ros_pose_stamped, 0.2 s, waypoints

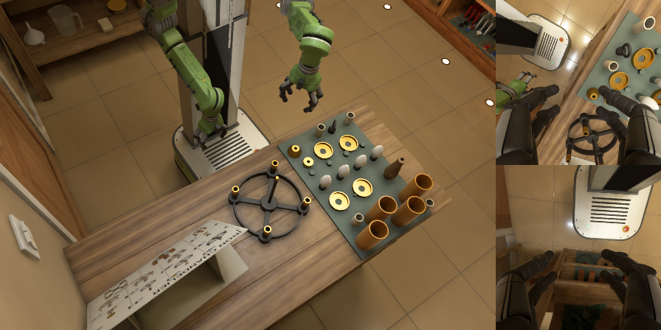R 172 -185 702, 0 0 -100, -8 100 0, 70, tips 18 -43 147, 18 43 147, -18 43 147, -18 -43 147. L 385 11 1047, 0 0 -100, 91 42 0, 58, tips 18 38 147, 18 -37 146, -18 -37 146, -18 37 146. Base. Camera 878 -636 2029, -35 33 -88, 58 81 8
right_pose: {position: {x: 0.1725, y: -0.1853, z: 0.7015}, orientation: {x: -0.041, y: 0.999, z: -0.002, w: 0.001}}
right_gripper: {position: 0.0699}
right_thumb: {thumb_x: 0.0184, thumb_y: -0.0434, thumb_z: 0.1469}
right_index: {index_x: 0.0184, index_y: 0.0425, index_z: 0.1468}
right_middle: {middle_x: -0.0184, middle_y: 0.0425, middle_z: 0.1468}
right_ring: {ring_x: -0.0184, ring_y: -0.0425, ring_z: 0.1468}
left_pose: {position: {x: 0.3848, y: 0.0109, z: 1.0468}, orientation: {x: 0.537, y: 0.844, z: 0.001, w: 0.000}}
left_gripper: {position: 0.0584}
left_thumb: {thumb_x: 0.0184, thumb_y: 0.0375, thumb_z: 0.1465}
left_index: {index_x: 0.0184, index_y: -0.0369, index_z: 0.1461}
left_middle: {middle_x: -0.0184, middle_y: -0.0369, middle_z: 0.1461}
left_ring: {ring_x: -0.0184, ring_y: 0.0369, ring_z: 0.1461}
base: {forward: 0.0000, left: 0.0000, turn_left: 0.000}

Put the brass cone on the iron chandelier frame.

right_pose: {position: {x: 0.1726, y: -0.1853, z: 0.7015}, orientation: {x: -0.041, y: 0.999, z: -0.002, w: 0.001}}
right_gripper: {position: 0.0707}
right_thumb: {thumb_x: 0.0184, thumb_y: -0.0432, thumb_z: 0.1469}
right_index: {index_x: 0.0184, index_y: 0.0429, index_z: 0.1468}
right_middle: {middle_x: -0.0184, middle_y: 0.0429, middle_z: 0.1468}
right_ring: {ring_x: -0.0184, ring_y: -0.0429, ring_z: 0.1468}
left_pose: {position: {x: 0.3843, y: 0.0109, z: 1.0470}, orientation: {x: 0.537, y: 0.844, z: 0.001, w: 0.001}}
left_gripper: {position: 0.0588}
left_thumb: {thumb_x: 0.0184, thumb_y: 0.0386, thumb_z: 0.1470}
left_index: {index_x: 0.0184, index_y: -0.0378, index_z: 0.1469}
left_middle: {middle_x: -0.0184, middle_y: -0.0378, middle_z: 0.1469}
left_ring: {ring_x: -0.0184, ring_y: 0.0378, ring_z: 0.1469}
base: {forward: 0.0413, left: -0.0087, turn_left: -0.028}
